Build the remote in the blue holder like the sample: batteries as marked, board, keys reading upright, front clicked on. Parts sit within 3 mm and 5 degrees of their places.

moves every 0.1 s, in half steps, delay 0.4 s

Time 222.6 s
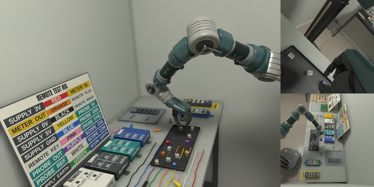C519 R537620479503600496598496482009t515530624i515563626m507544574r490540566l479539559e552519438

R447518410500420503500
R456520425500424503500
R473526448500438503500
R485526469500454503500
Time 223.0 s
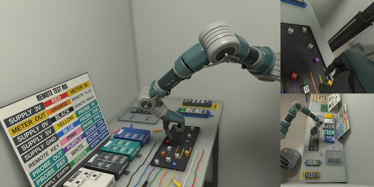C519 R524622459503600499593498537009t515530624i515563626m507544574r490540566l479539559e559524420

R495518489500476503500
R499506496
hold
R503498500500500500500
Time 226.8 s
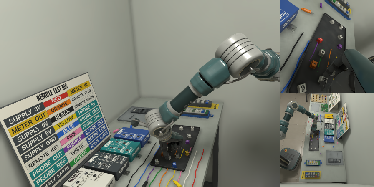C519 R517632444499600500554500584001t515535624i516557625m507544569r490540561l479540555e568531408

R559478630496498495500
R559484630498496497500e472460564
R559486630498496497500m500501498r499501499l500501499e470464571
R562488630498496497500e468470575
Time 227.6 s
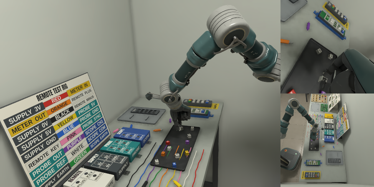C519 R535621483504600494550503587001t515535624i516557625m507544564r490541557l478541551e564512425

R559500630498496497500
R559504630498496497500
R557508627498496497500
R548512608498498497500
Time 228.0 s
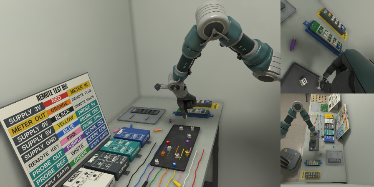C519 R547620509507599490549505587001t515535624i516557625m507545562r490543556l478542551e558508443

R537516582498498497500
R521522549499498498500
R510526525499498498500
R504518509
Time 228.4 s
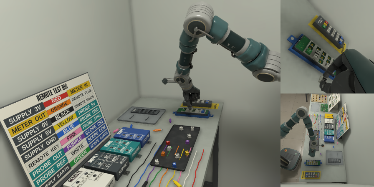C519 R559621534510599487546507588001t515535624i516557625m507545562r490543555l478542550e553507466

hold
hold
hold
hold
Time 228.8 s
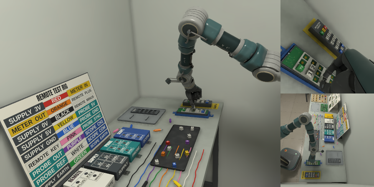C519 R564625546512598485545508589001t515535624i516557625m507545562r490543555l478542550e552511479

hold
R500500500
hold
hold
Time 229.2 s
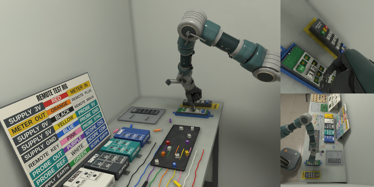C519 R564626546512598485545508589001t515535624i516557625m507545562r490543555l478542550e551512480

hold
R500508497502500496500
R499516496505500494500
R498520497505500494500
R502514499
R503508500
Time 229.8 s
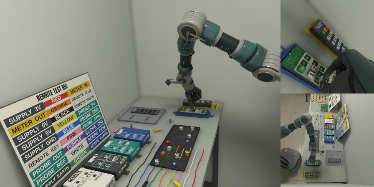C519 R564626547512598485545508589001t515535624i516557625m507545562r490543555l478542550e551512480

R504504502
R501500504
R501500504
R500502503
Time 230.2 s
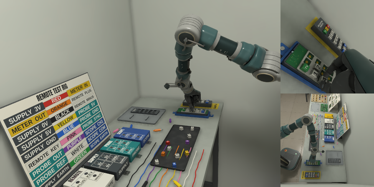C519 R563630546516598488545504589001t515535624i516557625m507545562r490543555l478542550e548517477

R503502500501500502500
R505502496507500510500
R508500494511500519500
R506500495509500516500
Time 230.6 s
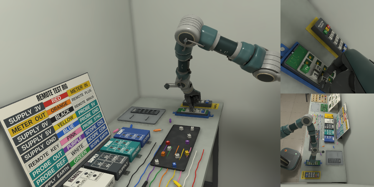C519 R563630547516598488545504589001t515535624i516557625m507545562r490543555l478542550e548517478

hold
hold
R503498500
hold
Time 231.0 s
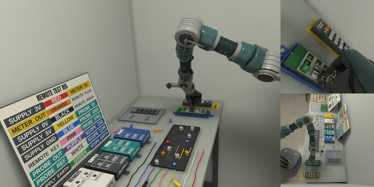C519 R564631546508599493545503589001t515535624i516557625m507545562r490543555l478542550e548517476

hold
Rt501507498i501494498
Rt499500500i500499500
Rt500499500i500501500
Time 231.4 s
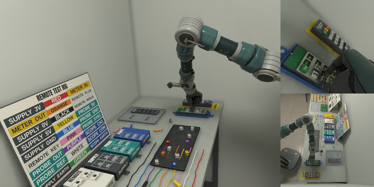C519 R564631547507600493545503589001t515535624i516557625m507545562r490543555l478542550e548517476

Rt500498500i500501500
Rt501498500i500502500
Rt500498500i499503500
Rt500496500i499505500m500499504r500498504l500499503
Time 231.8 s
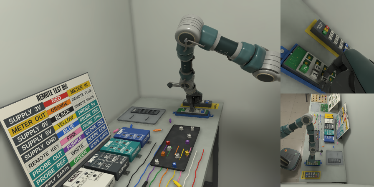C519 R564631547507600493545503589003t515534625i516558626m507545562r490543555l478542550e548517476

Rt500497500
Ri500503500m500499508r500498507l501498506
Rm499500505r500500504l500499503
Rm499500504r500500504l501498503
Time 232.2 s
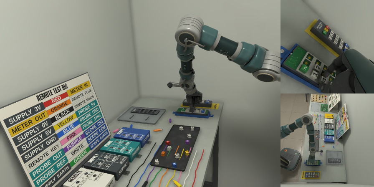C519 R564631547507600493545503589007t515531625i515561626m507545563r490543556l478542551e548517476

Rm500500502r500500502l501499503
R502494499m500500502r500500502
R503484500m500500502r500500502
R502470496m500500502l500500501
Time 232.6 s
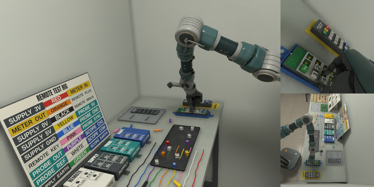C519 R564631547507600493545503589011t515529625i515565626m506544570r490541563l478540556e548517476

R501460492501498502500m500500502r500499501
R496456471502498503500
R488458442504496505500
R476466409504496505500
R472476385505496504500
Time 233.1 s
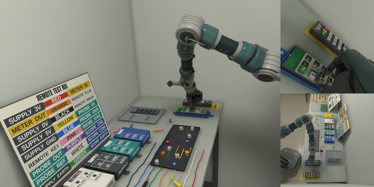C519 R564628546507600493545503589010t515529625i515565626m506544573r490541565l479539559e549514475

R468490373504496502500
R468504370502494503500e532510376
R470518379501494504500
R475530397501496504500
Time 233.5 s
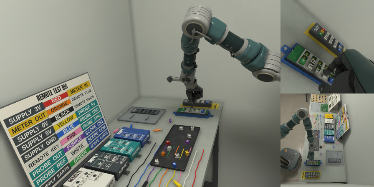C519 R561620536504600495543502590010t515529625i515565626m506544574r490540566l479539559e553508462

R482540427501496504500
R492546461
R498538487500498503500
R502520499
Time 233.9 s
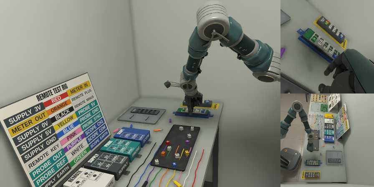C519 R554620511502600499540500592011t515529625i515565626m506544574r490540566l479539559e560509437

hold
hold
hold
R511510505
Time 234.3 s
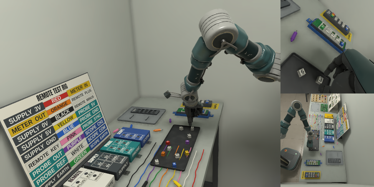C519 R551628502501600500538500593011t515529625i515565626m506544574r490540566l479539559e559516429

R517520510
R517526510
R508522504
R504520499
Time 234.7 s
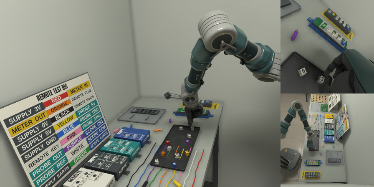C519 R552629501500600500538500593011t515529625i515565626m506544574r490540566l479539559e559516429

R503516500
R503510500
hold
hold
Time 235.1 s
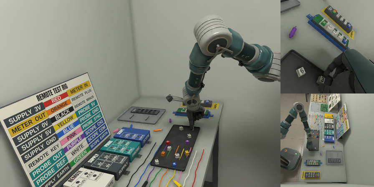C519 R554633503500600500538500593011t515529625i515565626m506544574r490540566l479539559e556519431

hold
Rt500506500i500494500
hold
Ri501493500
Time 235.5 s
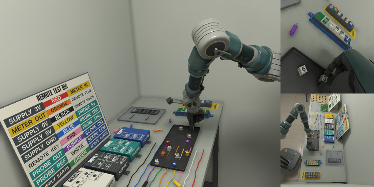C519 R554635503500600500538500593011t515529625i515565626m506544574r490540566l479539559e554521431

Rt500501500
Rt500505498i501493498
Rt501511497i502489496m500500497r500500497l500501498
Rt502515495i502487495l501500497
Rm500500497r500500497l501501497
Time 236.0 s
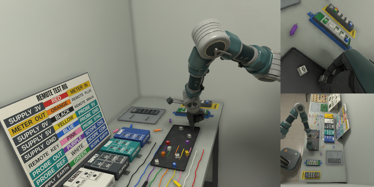C519 R554635503500600500538500593004t515533625i516560626m506544574r490540566l479539559e554521431

R503492500t502515495i502487495m500500497r500500497l501501497
R503478500t501514496m500500497r500500497
R503460500501488502500i502486495m500500497r500500497l500500498
R503444498504466505500m500500497r500500497l500500498
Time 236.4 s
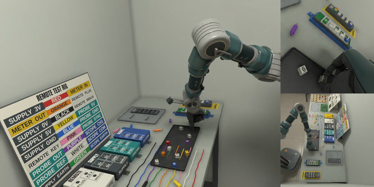C519 R554635503500600500538500593003t515533624i516558626m506544571r490540563l479539557e555521431

R508436521505446506500
R513436562504436509500t502514496m500500497r500501498l500501498
R515450603503432510500
R517470623501430512500m500500497r500501498e452480655
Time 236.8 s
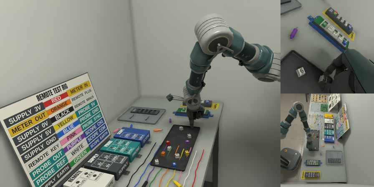C519 R554630503500600500533500594002t515534624i516558626m506544568r490540560l479540554e557518430

R519486629501430512500e448500688
R522496630501432512500m500501498r499501499l500501499e458522702
R522504630499432513500e470546701
R522512630499430513500e480576692
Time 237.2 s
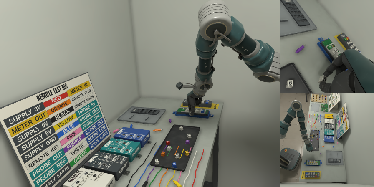C519 R555619516493600500489499599002t515534624i516558626m507544565r490541558l479541552e559508438

R520520614497430512500r500502499e490592667
R516528587494430509500
R511530553493440507500
R507532527495456506500
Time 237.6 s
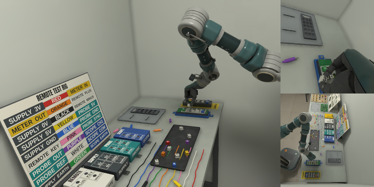C519 R558619542486599494445497583003t515534625i516558626m507545563r490542556l478542551e552511476

R501524509496474505500
R500514500500488503500
hold
hold
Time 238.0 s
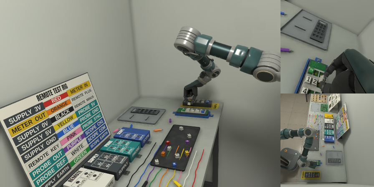C519 R561624558485597483415496552003t515534625i516558626m507545563r490543556l478542551e551529504

hold
R500498500
Rt503514496
R502502499501502502500
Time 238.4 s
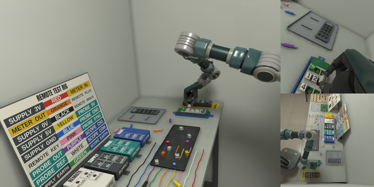C519 R561627558485597481411495544003t515534625i516558626m507545563r490543556l478542551e552534509

R502510499503504500500
R500516497
R500516497
R502512499
hold
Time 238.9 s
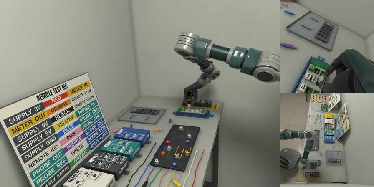C519 R561627558484597481411494545003t516534625i516558626m507545563r490543556l478542551e552534509

R504502499
R506500498
hold
R504502499
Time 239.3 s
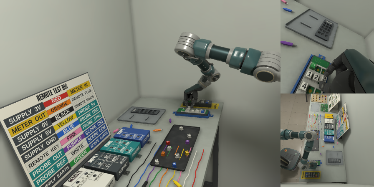C519 R561630558484597483411494546003t516534625i516558626m507545563r490543556l478542551e552535510

R502502499506500498500
R496502495516500491500
R495502494519500489500
hold
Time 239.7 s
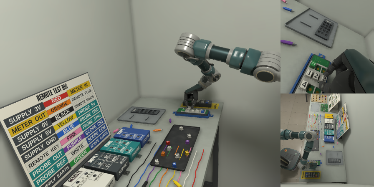C519 R561631559484597482412494546003t516534625i516558626m507545563r490543556l478542551e552536511

hold
hold
R502496499
R502492499
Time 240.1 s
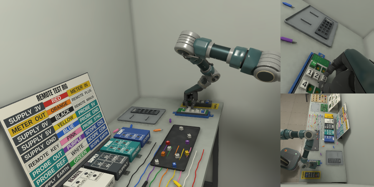C519 R561631558488599490411494546003t517534625i516558626m507545563r490543556l478542551e551533508

R502484499
R500480497t500514495
R500484497
hold
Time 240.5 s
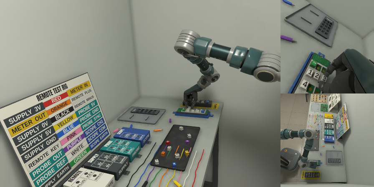C519 R561631558490599491411495546003t517534625i516558626m507545563r490543556l478542551e551532507

R502498499
hold
hold
R503498500492496506500
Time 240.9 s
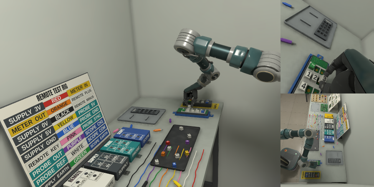C519 R561628558489599492411494546003t516534624i516558626m507545563r490543556l478542551e551531506

R503500500484492512500
R503506500484492509500
R503512500
R502512499
R500512497
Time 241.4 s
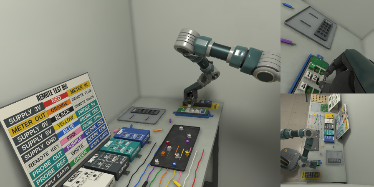C519 R561627558488599490411494545003t516534624i516558626m507545563r490543556l478542551e551531506

R502508499
R504504499
hold
R504500499
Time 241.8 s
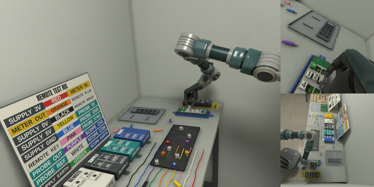C519 R561629558485597483410493542003t516534624i516558626m507545563r490543556l478542551e552536510

R504500499
R503500498503500500500
R499502496511502495500
R496502495519502489500
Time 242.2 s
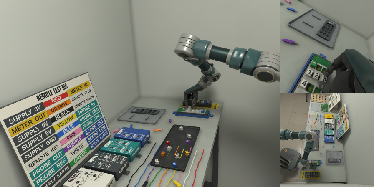C519 R561631559485597483410493542003t516534624i516558626m507545563r490543556l478542551e552536511

R496502495515500489500
hold
hold
R502500499t501510497i501490497
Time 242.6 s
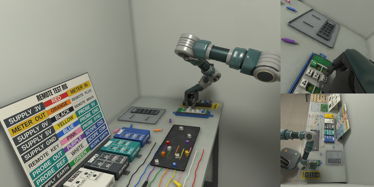C519 R562631559486598485410493542003t516534624i516559626m507545563r490543556l478542551e552536510

Rt500504499i500497499
Rt500499500i500501500
Rt500498500i500501500
Rt500497500i500501500
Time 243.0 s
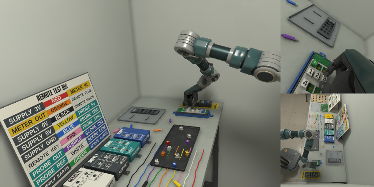C519 R561631558491599492409495542003t516534624i516559626m507545563r490543556l478542551e551533507

Rt500497500i500502499
Rt500494500i500505499m500500502r500499501l500499501
Rt499494500r500499502
Rt499494500i499503500m500499507r500498506l501498505
